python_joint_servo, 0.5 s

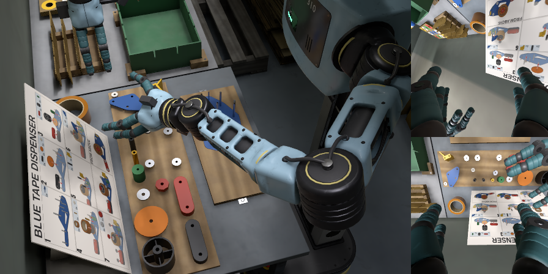R joints 108 15 -96 61 -75 98 136, 563 -87 375, 0 0 -100, 0 100 0, 112, tips 19 -66 131, 19 66 131, -19 66 131, -19 -66 131. L joints 98 51 -115 121 17 -19 5, 523 24 292, 59 -69 -42, 62 72 -32, 112, tips 19 66 131, 19 -66 131, -19 -66 131, -19 66 131. Torso joints 831. Base. Camera 525 728 1063, -15 -59 -79, -97 26 -1
right.servo_j([1.881, 0.268, -1.667, 1.058, -1.304, 1.706, 2.365])
right.gripper.move(0.112)
right.move_thumb(0.019, -0.066, 0.131)
right.move_index(0.019, 0.066, 0.131)
right.move_middle(-0.019, 0.066, 0.131)
right.move_ring(-0.019, -0.066, 0.131)
left.servo_j([1.713, 0.898, -2.006, 2.109, 0.295, -0.334, 0.094])
left.gripper.move(0.112)
left.move_thumb(0.019, 0.066, 0.131)
left.move_index(0.019, -0.066, 0.131)
left.move_middle(-0.019, -0.066, 0.131)
left.move_ring(-0.019, 0.066, 0.131)
torso.move(0.831)
base.move(0.000, 0.000, 0.000)

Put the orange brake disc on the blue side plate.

right.servo_j([1.880, 0.269, -1.668, 1.059, -1.305, 1.705, 2.365])
left.servo_j([1.698, 0.873, -1.989, 1.969, -0.678, 0.523, -0.225])
torso.move(0.832)
